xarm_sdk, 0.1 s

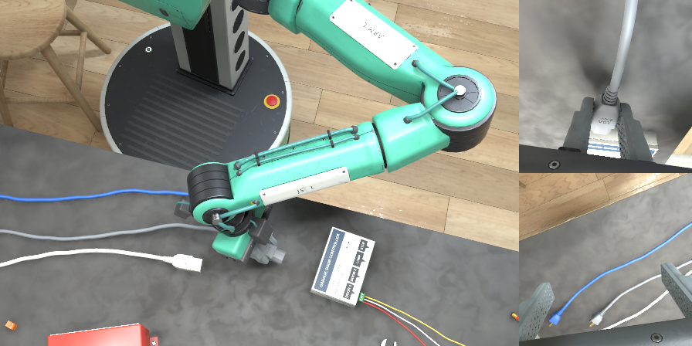R 492 -100 231, 0 0 -100, 0 100 0, 110. L 460 436 46, 0 42 -91, -100 -1 0, 24. Camera 700 534 1086, -33 -15 -93, -43 90 0
right.set_servo_cartesian([492.2, -99.6, 231.0, -179.9, -0.2, 180.0])
right.set_gripper_position(850)
left.set_servo_cartesian([460.1, 435.7, 46.0, -179.9, 25.0, -89.3])
left.set_gripper_position(189)

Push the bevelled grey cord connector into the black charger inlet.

right.set_servo_cartesian([492.1, -99.8, 231.0, -180.0, -0.1, 180.0])
left.set_servo_cartesian([462.7, 431.3, 87.6, -180.0, 25.0, -90.4])
left.set_gripper_position(9)
